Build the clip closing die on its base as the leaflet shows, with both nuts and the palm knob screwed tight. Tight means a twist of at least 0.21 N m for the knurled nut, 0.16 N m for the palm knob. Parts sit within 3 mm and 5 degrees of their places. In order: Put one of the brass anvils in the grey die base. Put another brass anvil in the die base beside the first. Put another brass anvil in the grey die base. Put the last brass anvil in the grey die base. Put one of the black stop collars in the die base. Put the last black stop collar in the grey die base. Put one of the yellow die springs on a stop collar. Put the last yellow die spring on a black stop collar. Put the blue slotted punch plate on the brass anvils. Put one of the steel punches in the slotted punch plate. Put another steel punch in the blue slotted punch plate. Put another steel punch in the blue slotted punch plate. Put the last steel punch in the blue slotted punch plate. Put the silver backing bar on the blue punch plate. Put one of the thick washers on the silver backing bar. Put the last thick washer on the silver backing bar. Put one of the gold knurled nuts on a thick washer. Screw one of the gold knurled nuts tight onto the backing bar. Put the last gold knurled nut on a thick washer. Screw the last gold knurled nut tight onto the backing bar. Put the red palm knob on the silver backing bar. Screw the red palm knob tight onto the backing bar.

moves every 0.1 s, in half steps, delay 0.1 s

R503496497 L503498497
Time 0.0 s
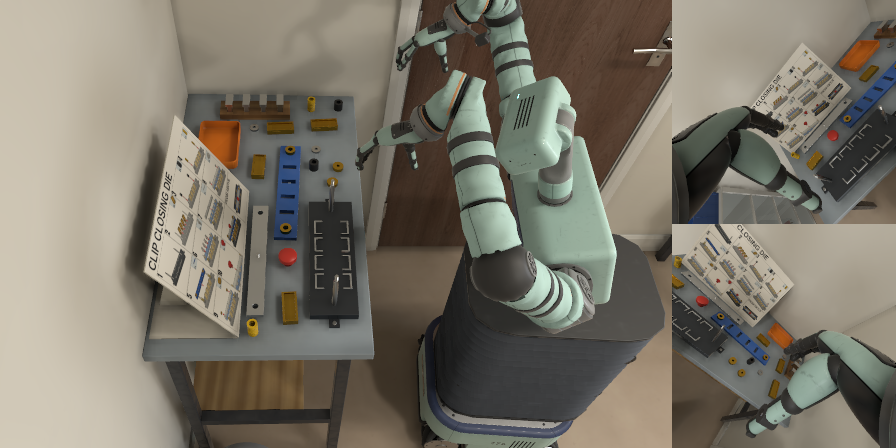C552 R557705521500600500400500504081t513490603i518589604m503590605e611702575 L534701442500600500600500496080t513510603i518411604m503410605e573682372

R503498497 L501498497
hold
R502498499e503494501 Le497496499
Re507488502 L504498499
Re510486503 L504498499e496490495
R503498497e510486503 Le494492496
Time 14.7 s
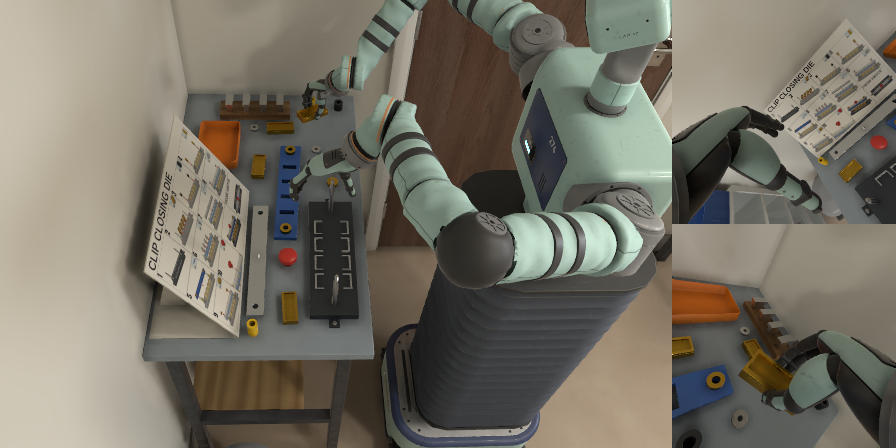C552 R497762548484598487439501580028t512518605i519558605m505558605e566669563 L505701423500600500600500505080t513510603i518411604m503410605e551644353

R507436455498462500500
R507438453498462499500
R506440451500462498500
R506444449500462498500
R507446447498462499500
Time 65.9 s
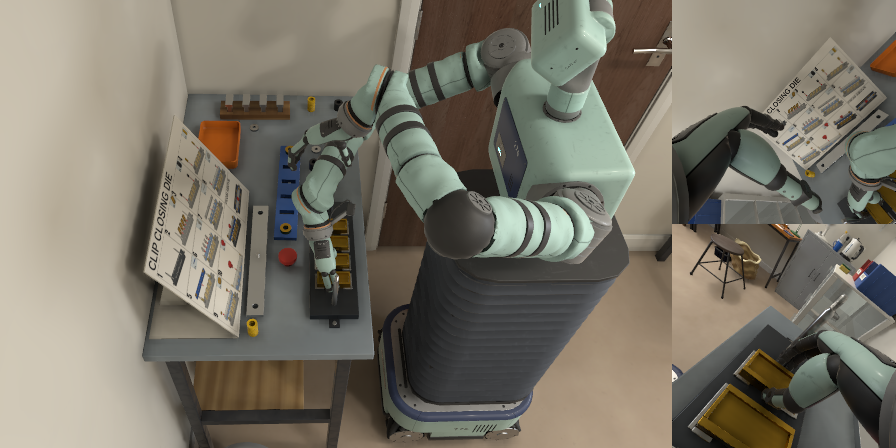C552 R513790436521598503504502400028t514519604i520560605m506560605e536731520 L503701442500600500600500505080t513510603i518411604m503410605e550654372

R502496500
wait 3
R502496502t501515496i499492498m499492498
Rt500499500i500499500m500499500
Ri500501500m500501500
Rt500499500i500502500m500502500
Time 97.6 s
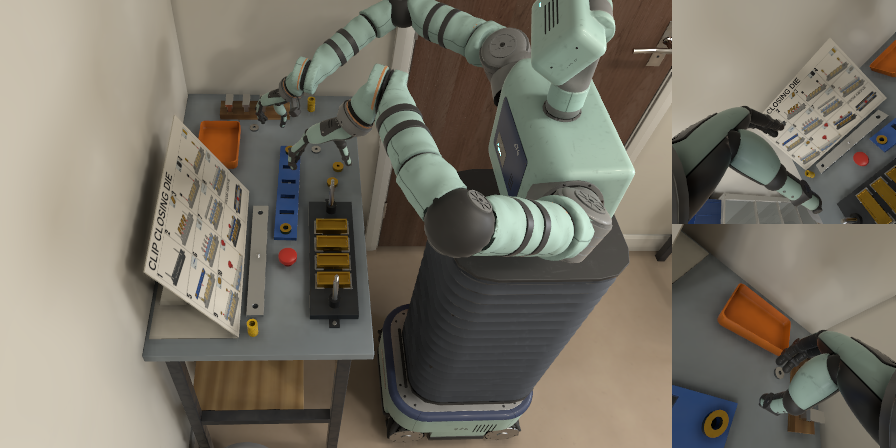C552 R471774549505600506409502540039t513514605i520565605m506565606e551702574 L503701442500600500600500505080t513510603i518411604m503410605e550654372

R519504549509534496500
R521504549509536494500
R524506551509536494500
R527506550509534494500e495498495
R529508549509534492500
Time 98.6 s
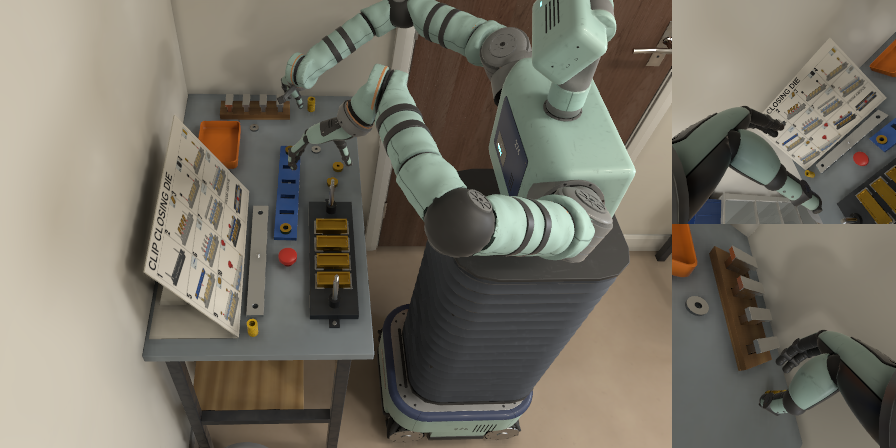C552 R486779578523597510454502589039t513514605i520565605m506565606e551704575 L503701442500600500600500505080t513510603i518411604m503410605e550654372

R535510546505530493500
R534510539503518495500
R527508527
R517502513
hold
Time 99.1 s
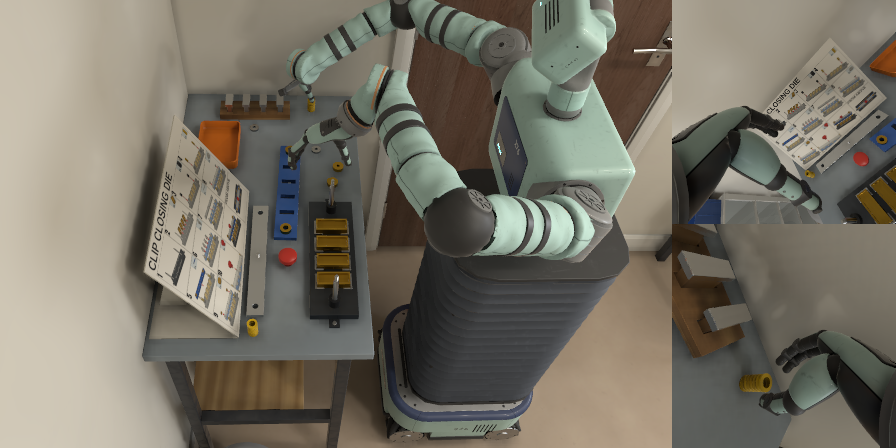C552 R494783588530595508471501596039t513514605i520565605m506565606e554705577 L503701442500600500600500505080t513510603i518411604m503410605e550654372

R502496500
hold
R502498498
R502510498502500502500
R504524497
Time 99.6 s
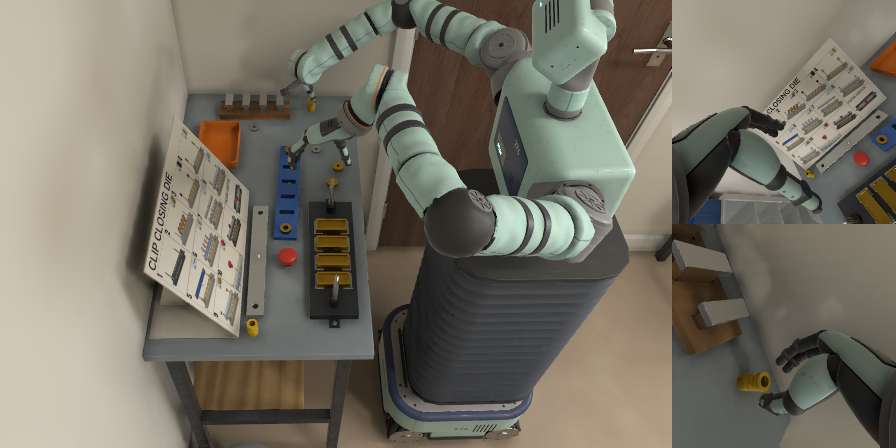C552 R495784589530595509470500596039t513514605i520565605m506565606e553706576 L503701442500600500600500505080t513510603i518411604m503410605e550654372

R502528498
R501526496
R504512497
R504500497
hold
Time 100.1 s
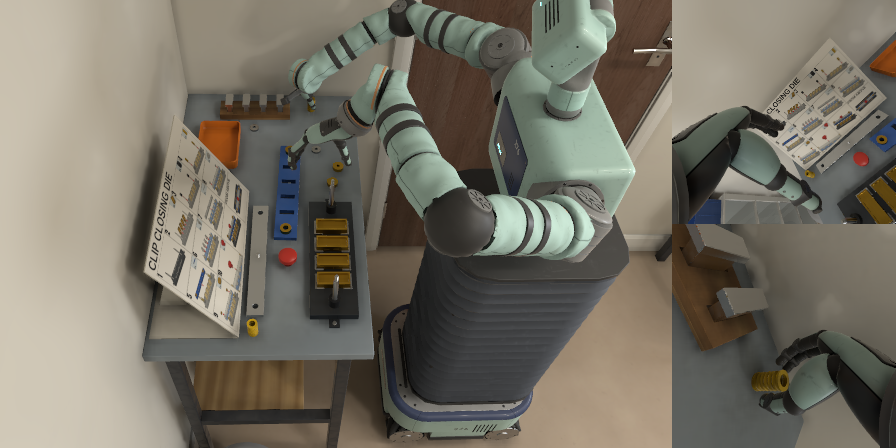C552 R495790589529595509470500596039t513514605i520565605m506565606e553709575 L503701442500600500600500505080t513510603i518411604m503410605e550654372

hold
Rt500505500i500495500m500494500
hold
Rt500505500i500495500m500494500
Rt500505500i500495500m500494500
Rt500505500i500495500m500494500
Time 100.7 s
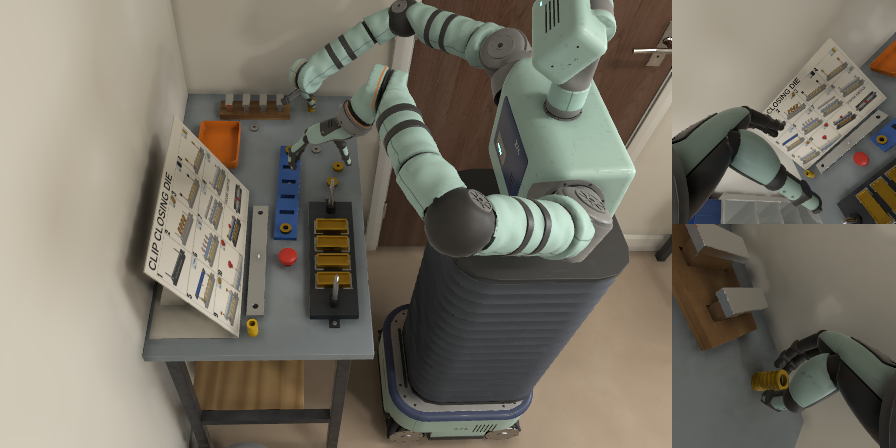C552 R495790589529595509470500596026t513519605i520559605m506557606e553709575 L503701442500600500600500505080t513510603i518411604m503410605e550654372

Rt500505500i500494500m500494500
Rt500505500i500494500m500494500
Rt499500500i500494500m500498499
hold
Rt500508498i499498499m500495498
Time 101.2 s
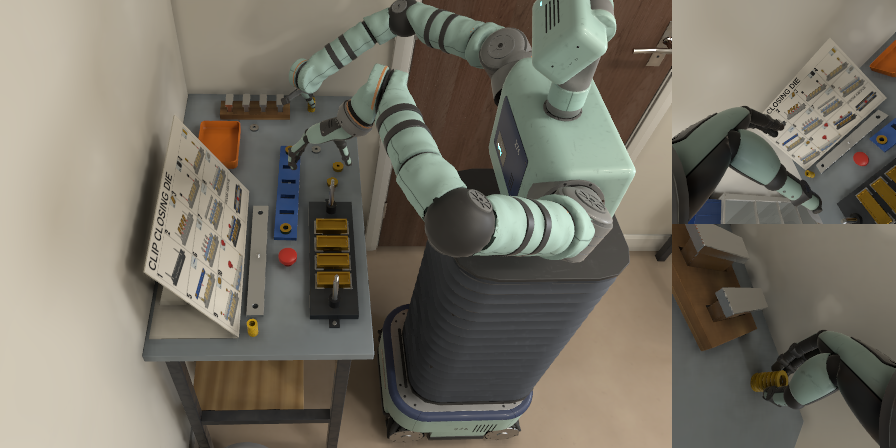C552 R495790589529595509470500596019t512521605i520552606m506552606e553709575 L503701442500600500600500505080t513510603i518411604m503410605e550654372

Rt502516496i499496498m499493498
hold
Ri499495498
Rm500493497
Rt501512497
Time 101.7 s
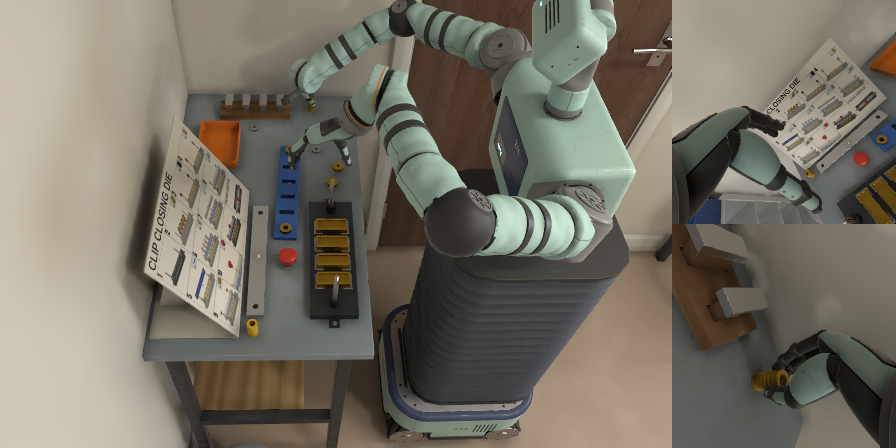C552 R495790588529595509470500596015t513524605i520552605m505552606e553709575 L503701442500600500600500505080t513510603i518411604m503410605e550654372

hold
hold
R502484498
R501472494
R498474478
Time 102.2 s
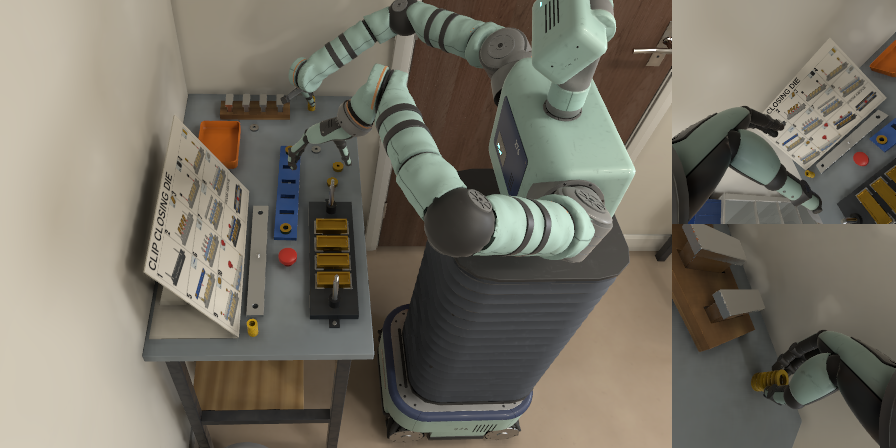C552 R495788588529595509470500596015t513524605i520552605m505551606e553708575 L503701442500600500600500505080t513510603i518411604m503410605e550654372

R499478462502498500500
R501478439500488500500
R502472420500478500500e489480494
R508468409500474500500t500513496i499494498
R513466404500470500500t500515495i499493498m500492497
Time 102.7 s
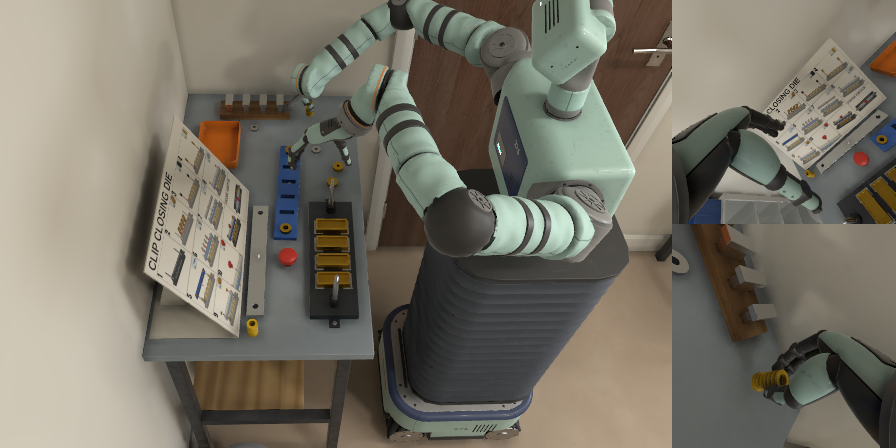C552 R494782571527595514457499590015t513524605i520552605m505551606e551703575 L503701442500600500600500505080t513510603i518411604m503410605e550654372

R517464403500470500500t500517495
R521464403500470498500i499492497m500491496
R523464402500468498500t501517495
R523464402500468498500
R523462404500470498500
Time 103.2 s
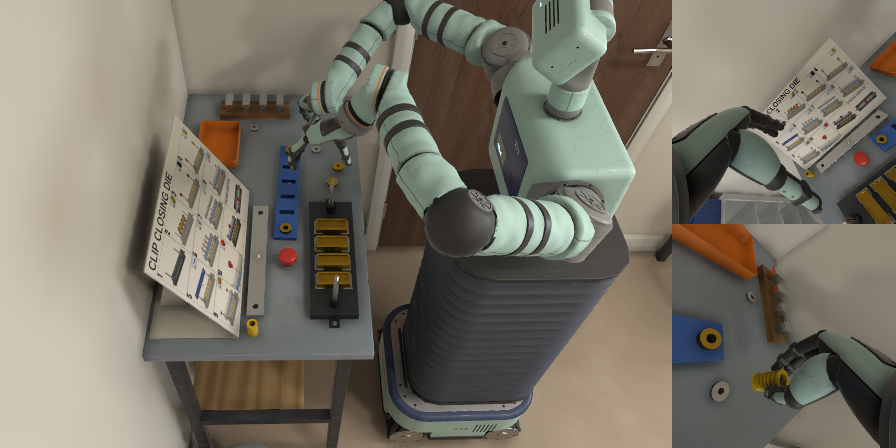C552 R499773545522595521432499574015t512524605i521552605m506551606e548699572 L503701442500600500600500505080t513510603i518411604m503410605e550654372

R523462404500470498500
R523462404500468500500
R525462404500468500500
R525462404500468498500
R525462404500468498500
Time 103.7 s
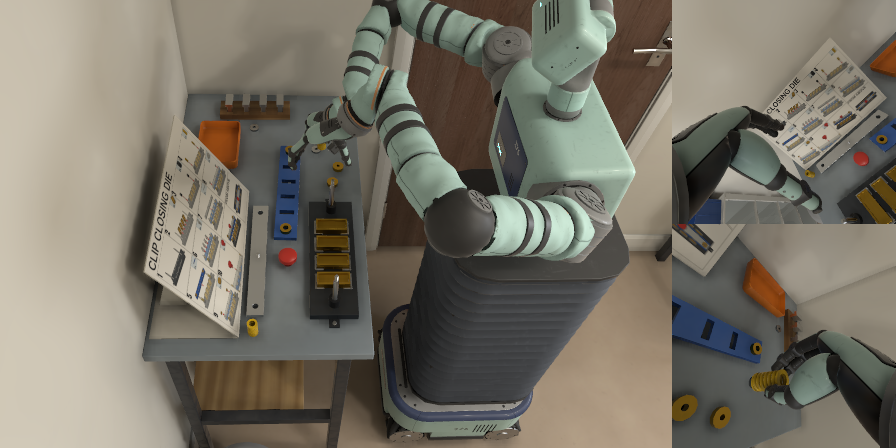C552 R504763519514595527413499550015t512524605i521552605m506551606e540695562 L503701442500600500600500505080t513510603i518411604m503410605e550654372

R525466404500468500500
R523470406500468500500
R522474411500470498500
R522480419500474498500t503517494i498493498
R517488438500484500500
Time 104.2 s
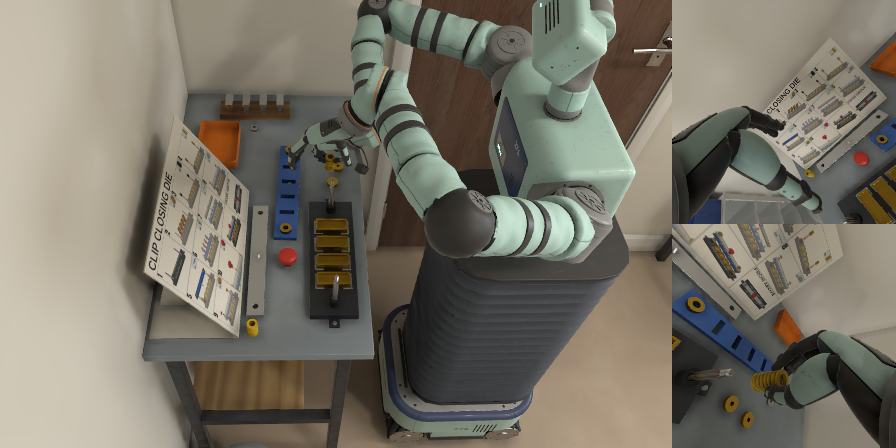C552 R510756494507595531403499523015t513524605i520552605m506551606e531692547 L503701442500600500600500505080t513510603i518411604m503410605e550654372

R512494457
R508496478
hold
hold
hold
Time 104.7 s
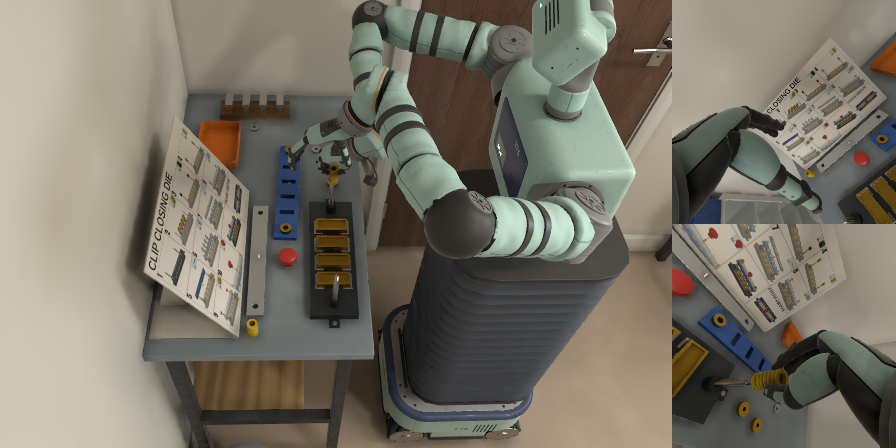C552 R511755488506595531402499521015t514525604i520552605m506551606e529691541 L503701442500600500600500505080t513510603i518411604m503410605e550654372

hold
Rt500516495
R500498502
hold
hold
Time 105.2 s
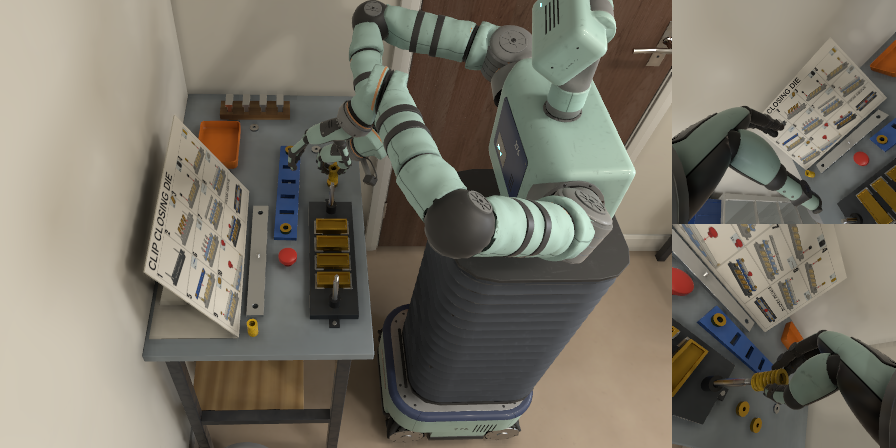C552 R511756489506595531402499521015t514524604i520552605m506551606e530691541 L503701442500600500600500505080t513510603i518411604m503410605e550654372

hold
R504500501492500503500
R504506501487500504500e508526521
R504516501
R504524501
R502530500
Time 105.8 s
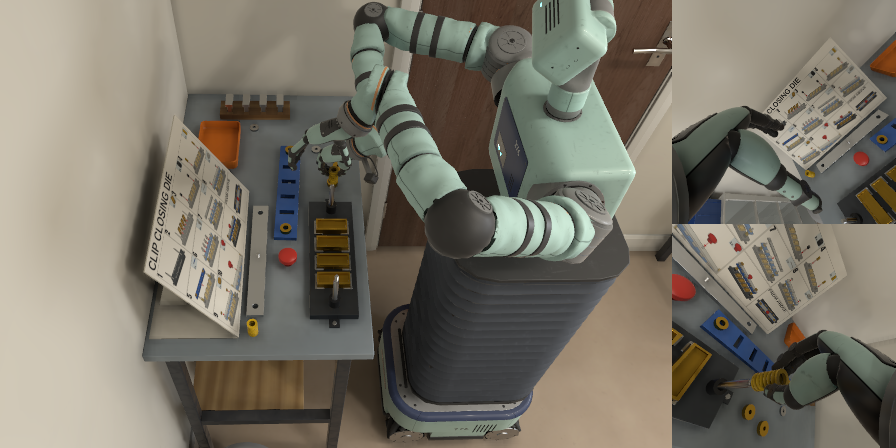C552 R511759489504597525402499521015t514524604i520552605m506551606e531696544 L503701442500600500600500505080t513510603i518411604m503410605e550654372

R502534498498500502500
R502536500
R504536499
R504534499500500500500
R502534500
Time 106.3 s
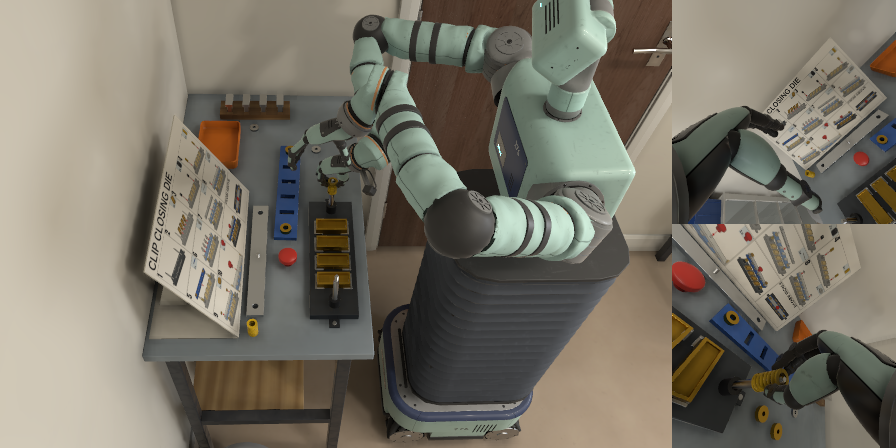C552 R511769489503597525402498521015t513525604i520552605m506552606e531704544 L503701442500600500600500505080t513510603i518411604m503410605e550654372

R502534500
R504532499
R504526499
R502518500
R502508500
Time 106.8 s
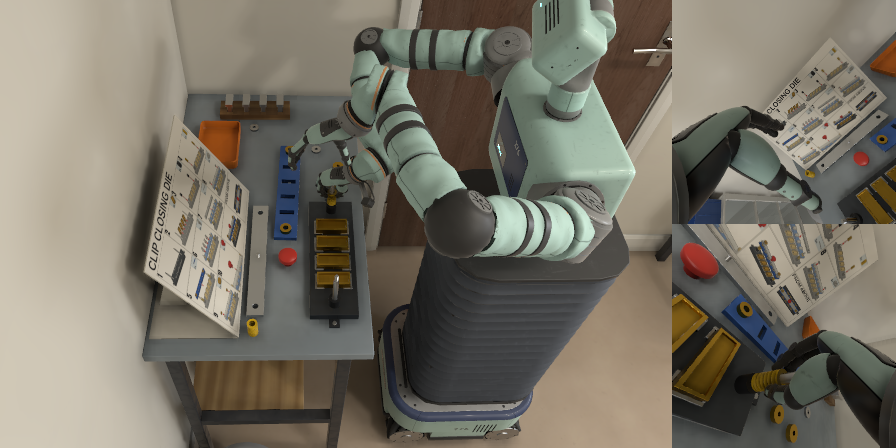C552 R511778489504597525402498521015t513525604i520552605m506552606e532710543 L503701442500600500600500505080t513510603i518411604m503410605e550654372

hold
hold
Rt500512496i499494498m499493497
Rt500504499i500498499m500498499
Rt500499500i500501500m500501500
Rt500499500
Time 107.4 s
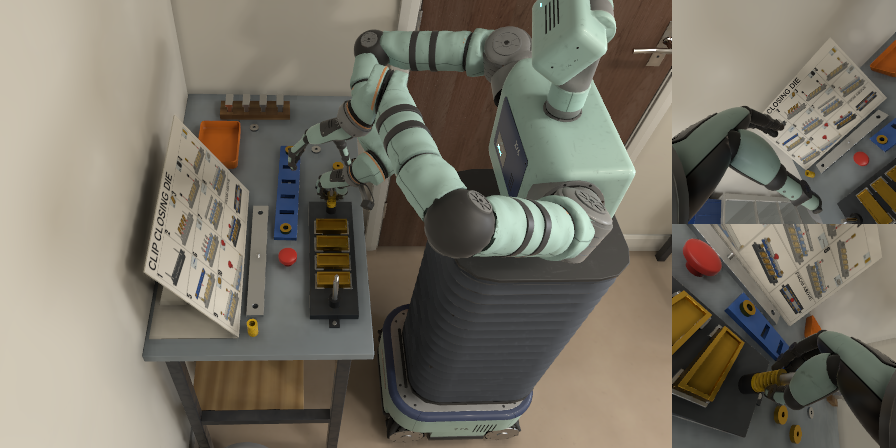C552 R511779489504597525402498521016t513524604i521553605m506552606e532711543 L503701442500600500600500505080t513510603i518411604m503410605e550654372

Rt500498500i500502500m500502500
Rt500498500i500503500m500502500
Rt500495500i500506500m500507500
Rt500493500i500508500m500510499
Rt500495500m500508499
